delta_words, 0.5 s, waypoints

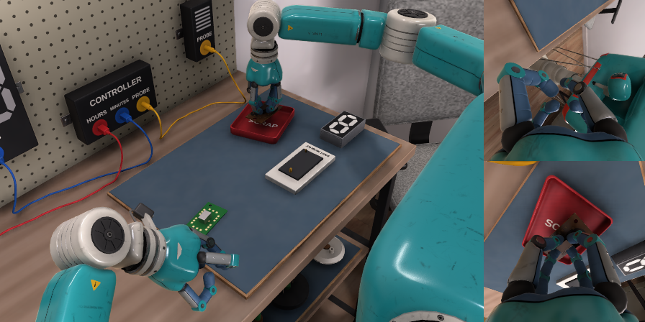R 32 632 954, 0 100 -1, 78 0 -62, 9, tips 0 -10 123, 14 0 123, 0 12 123, -17 0 123. L -45 559 435, 66 67 35, 8 -52 85, 6, tips 0 0 123, 20 0 91, 0 -19 91, -20 0 91. Base. Camera 696, -2 64 77, 100 3 0

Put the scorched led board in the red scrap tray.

R left 1 down 6 away 1 tipaway 0 close 9t500516490i476500485m500477485r525500485 L right 0i500500500m500500500r500500500 B500500500
